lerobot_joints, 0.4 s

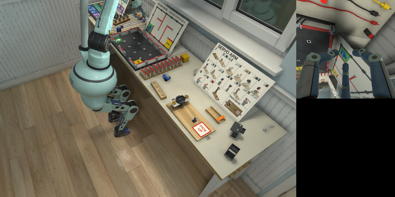R joints -52 35 74 -37 72 74, 428 383 894, 30 -32 -90, 94 -7 34, 41, tips 0 -29 146, 25 14 147, -25 14 147. Torso joints 145. Base. Camera -234 -1163 1734, 29 60 -75, 91 -41 2
{"j1.pos": -52.5, "j2.pos": 35.2, "j3.pos": 74.4, "j4.pos": -36.8, "j5.pos": 72.2, "j6.pos": 73.9, "grip.pos": 29, "thumb_x.pos": 0.0, "thumb_y.pos": -29.1, "thumb_z.pos": 146.2, "index_x.pos": 24.5, "index_y.pos": 14.2, "index_z.pos": 146.9, "middle_x.pos": -24.5, "middle_y.pos": 14.2, "middle_z.pos": 146.9, "t1.pos": 145.4, "forward.pos": 0.0, "left.pos": 0.0, "turn_left.pos": 0.0}

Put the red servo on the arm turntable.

{"j1.pos": -51.9, "j2.pos": 50.4, "j3.pos": 51.4, "j4.pos": -39.3, "j5.pos": 76.3, "j6.pos": 66.4, "grip.pos": 29, "thumb_x.pos": 0.0, "thumb_y.pos": -29.2, "thumb_z.pos": 146.2, "index_x.pos": 24.5, "index_y.pos": 14.1, "index_z.pos": 147.0, "middle_x.pos": -25.2, "middle_y.pos": 14.7, "middle_z.pos": 146.4, "t1.pos": 145.4, "forward.pos": 0.0, "left.pos": -0.2, "turn_left.pos": 0.0}
